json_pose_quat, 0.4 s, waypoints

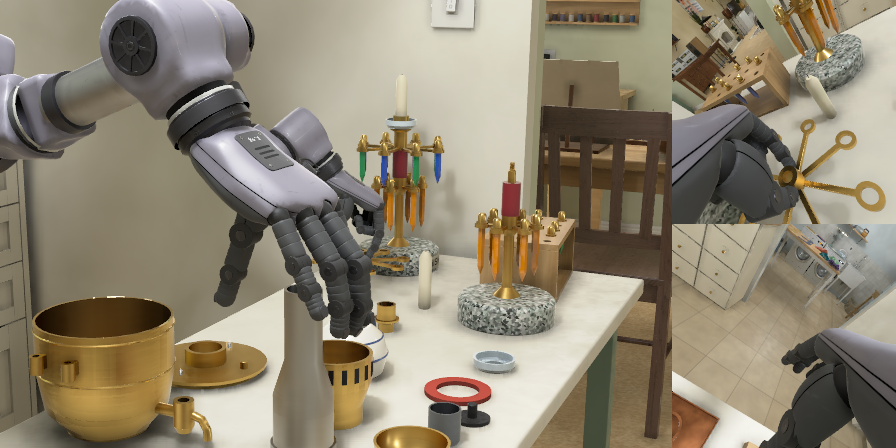R 600 -440 270, 0 0 -100, 100 0 0, 96, tips 15 -12 123, 26 105 124, 5 106 125, -16 106 122, -40 102 103. L 229 432 76, 0 0 -100, -85 -53 0, 6, tips 12 -31 124, 22 -61 125, 5 -44 68, -11 -40 60, -27 -38 55. Base. Camera 989 -1107 506, -45 86 -22, 88 47 1
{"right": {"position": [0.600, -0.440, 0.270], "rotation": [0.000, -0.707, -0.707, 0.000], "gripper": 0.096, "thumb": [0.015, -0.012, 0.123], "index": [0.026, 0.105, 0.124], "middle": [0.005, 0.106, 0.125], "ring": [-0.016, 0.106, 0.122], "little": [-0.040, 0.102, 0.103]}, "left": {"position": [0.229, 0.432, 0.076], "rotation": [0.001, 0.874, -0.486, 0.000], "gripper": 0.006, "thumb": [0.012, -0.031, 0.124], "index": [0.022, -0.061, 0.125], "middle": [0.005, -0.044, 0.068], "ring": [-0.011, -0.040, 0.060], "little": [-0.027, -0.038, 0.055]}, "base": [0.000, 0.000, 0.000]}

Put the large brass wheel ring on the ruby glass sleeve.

{"left": {"position": [0.299, 0.456, 0.141], "rotation": [0.000, 0.874, -0.487, -0.001], "gripper": 0.000, "thumb": [0.019, -0.053, 0.116], "index": [0.020, -0.039, 0.116], "middle": [0.005, -0.044, 0.064], "ring": [-0.011, -0.041, 0.058], "little": [-0.027, -0.039, 0.052]}}
